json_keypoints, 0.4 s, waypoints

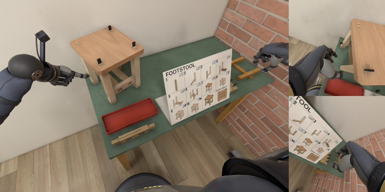R 433 -592 303, 9 -22 -97, 99 13 6, 11, tips 15 29 124, 15 65 126, 6 43 74, -10 40 66, -21 39 59. L 592 157 270, 24 -67 -70, -65 -65 40, 36, tips 15 -12 124, 15 -82 125, 6 -43 75, -10 -40 66, -21 -39 59. Base. Head -14 54. Camera 122 -17 689, 58 -14 -80, -24 -97 0
{"right": {"points": [422.2, -566.2, 420.0, 418.0, -594.0, 302.3, 448.3, -590.2, 304.3], "thumb": [15.4, 28.6, 124.0], "index": [15.4, 65.1, 125.6], "middle": [6.5, 43.4, 73.7], "ring": [-9.6, 40.2, 66.0], "little": [-21.4, 38.7, 59.5]}, "left": {"points": [563.4, 237.2, 354.0, 574.3, 138.5, 281.0, 610.5, 174.7, 258.8], "thumb": [15.0, -11.7, 124.2], "index": [15.3, -81.9, 125.5], "middle": [6.2, -43.2, 74.6], "ring": [-10.0, -40.1, 66.2], "little": [-21.3, -38.7, 59.2]}, "base": [0.0, 0.0, 0.000], "head": [-0.238, 0.935]}

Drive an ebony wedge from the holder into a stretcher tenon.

{"right": {"points": [422.6, -566.0, 365.0, 418.4, -593.8, 247.3, 448.7, -590.0, 249.3], "index": [15.0, 65.4, 125.6], "middle": [6.3, 43.7, 73.4], "ring": [-9.7, 40.2, 65.1], "little": [-21.2, 38.7, 59.6]}, "left": {"points": [562.9, 236.9, 298.8, 573.6, 138.2, 225.9, 610.0, 174.5, 203.6], "thumb": [15.0, -11.6, 124.2], "index": [15.3, -82.1, 125.5], "middle": [6.3, -43.2, 74.0], "ring": [-10.2, -40.3, 65.8], "little": [-20.8, -38.7, 59.4]}, "base": [0.0, 0.0, 0.001]}
